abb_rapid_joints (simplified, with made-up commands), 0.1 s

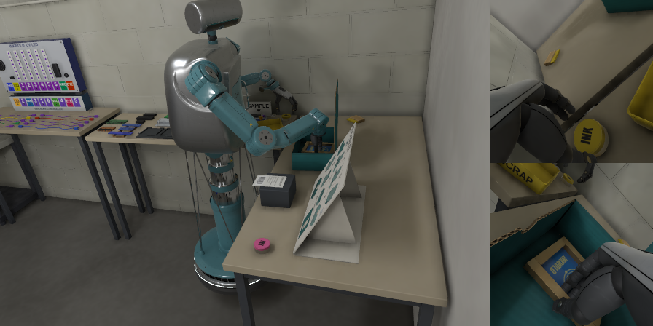R joints 43 13 -53 78 61 -66 -44, 452 9 19, 1 0 -100, 8 100 0, 9, tips 18 29 124, 20 53 125, 3 52 125. L joints -33 30 36 121 57 -63 -23, 287 441 51, 0 0 -100, -99 17 0, 66, tips 15 -7 124, 21 -87 126, 4 -87 126. Torso joints 345. Base. Camera 462 -1526 811, -19 86 -47, 98 16 -12
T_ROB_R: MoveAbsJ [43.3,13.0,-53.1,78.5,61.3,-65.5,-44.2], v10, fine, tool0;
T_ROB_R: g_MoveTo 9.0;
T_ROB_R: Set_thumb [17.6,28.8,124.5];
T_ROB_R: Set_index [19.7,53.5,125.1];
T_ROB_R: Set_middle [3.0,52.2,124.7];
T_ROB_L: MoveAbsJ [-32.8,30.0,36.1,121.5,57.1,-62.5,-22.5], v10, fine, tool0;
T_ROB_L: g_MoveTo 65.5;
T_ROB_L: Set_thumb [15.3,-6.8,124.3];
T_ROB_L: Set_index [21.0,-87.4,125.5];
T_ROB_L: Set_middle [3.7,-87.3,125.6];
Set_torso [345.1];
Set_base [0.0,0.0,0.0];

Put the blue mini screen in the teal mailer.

T_ROB_R: MoveAbsJ [43.3,13.0,-53.2,78.4,61.2,-65.6,-44.1], v10, fine, tool0;
T_ROB_R: g_MoveTo 10.6;
T_ROB_R: Set_thumb [17.8,28.6,124.3];
T_ROB_R: Set_index [19.7,55.5,125.1];
T_ROB_R: Set_middle [2.9,53.1,124.5];
T_ROB_L: MoveAbsJ [-32.3,28.7,33.5,118.6,55.8,-59.6,-24.7], v150, fine, tool0;
T_ROB_L: g_MoveTo 57.1;
T_ROB_L: Set_thumb [15.3,-11.8,124.3];
T_ROB_L: Set_index [21.0,-82.4,125.5];
T_ROB_L: Set_middle [3.7,-82.3,125.6];
